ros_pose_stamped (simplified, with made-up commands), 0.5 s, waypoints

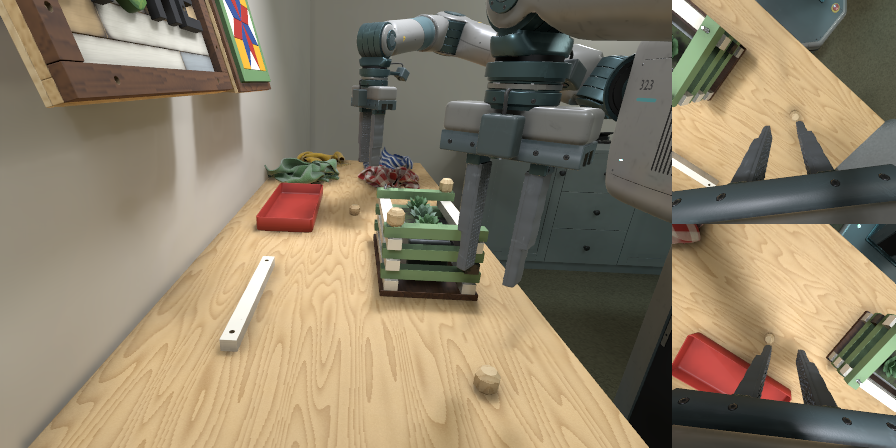R 589 -260 953, 0 0 -100, -45 90 0, 40. L 485 279 945, 0 0 -100, -74 68 0, 40. Base. Camera 644 652 1127, 2 -94 -35, -100 -3 3
right_pose: {position: {x: 0.5888, y: -0.2602, z: 0.9525}, orientation: {x: -0.229, y: 0.974, z: 0.000, w: 0.002}}
right_gripper: {position: 0.0403}
left_pose: {position: {x: 0.4848, y: 0.2790, z: 0.9452}, orientation: {x: 0.402, y: -0.916, z: 0.001, w: 0.000}}
left_gripper: {position: 0.0400}
base: {forward: 0.0000, left: 0.0000, turn_left: 0.000}

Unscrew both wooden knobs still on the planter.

right_pose: {position: {x: 0.5062, y: -0.1783, z: 0.9841}, orientation: {x: 0.213, y: 0.977, z: 0.000, w: 0.001}}
left_pose: {position: {x: 0.5256, y: 0.1855, z: 0.9833}, orientation: {x: 0.076, y: -0.997, z: 0.002, w: -0.001}}
